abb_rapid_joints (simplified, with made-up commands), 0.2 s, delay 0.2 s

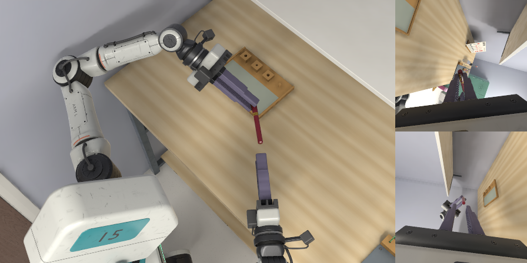R joints 43 11 -39 118 63 -47 82, 433 154 253, 25 97 0, 0 0 -100, 30. L joints 96 95 -76 108 137 -58 69, 465 320 245, 56 -71 -44, 55 -8 83, 13. Torso joints 212. Camera 229 -317 1404, 6 46 -89, 96 -28 -8
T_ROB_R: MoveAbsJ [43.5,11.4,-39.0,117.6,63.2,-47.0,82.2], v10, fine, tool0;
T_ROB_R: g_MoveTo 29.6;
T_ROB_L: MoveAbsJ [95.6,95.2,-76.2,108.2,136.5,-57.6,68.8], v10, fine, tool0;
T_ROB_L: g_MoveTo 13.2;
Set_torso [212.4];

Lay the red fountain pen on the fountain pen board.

T_ROB_R: MoveAbsJ [42.0,15.2,-36.5,121.0,66.8,-47.6,81.6], v80, fine, tool0;
T_ROB_L: MoveAbsJ [90.9,94.7,-76.1,98.9,131.0,-64.6,82.5], v300, fine, tool0;
T_ROB_L: g_MoveTo 0.0;
